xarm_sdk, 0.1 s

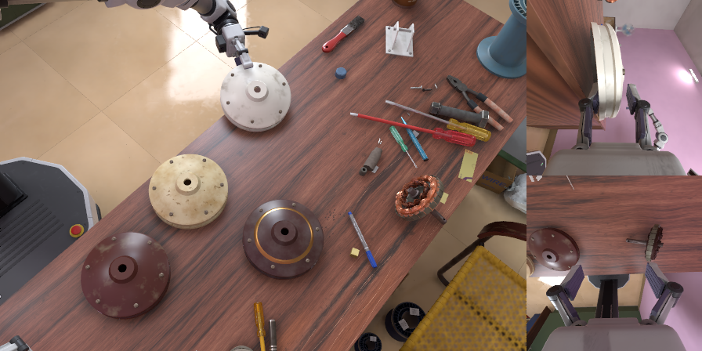R 661 -96 239, 0 0 -100, 0 -100 0, 96. L 426 711 63, 88 -47 2, -2 1 100, 42. Camera 949 106 1006, -27 38 -89, 74 67 6
right.set_servo_cartesian([660.7, -96.2, 238.8, 179.8, 0.1, 0.0])
right.set_gripper_position(850)
left.set_servo_cartesian([426.5, 710.5, 63.1, 88.7, 0.1, 62.1])
left.set_gripper_position(369)

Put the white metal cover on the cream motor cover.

right.set_servo_cartesian([660.7, -97.1, 238.7, 180.0, 0.1, 0.0])
left.set_servo_cartesian([437.3, 704.5, 103.0, 84.4, 0.1, 62.0])
left.set_gripper_position(298)
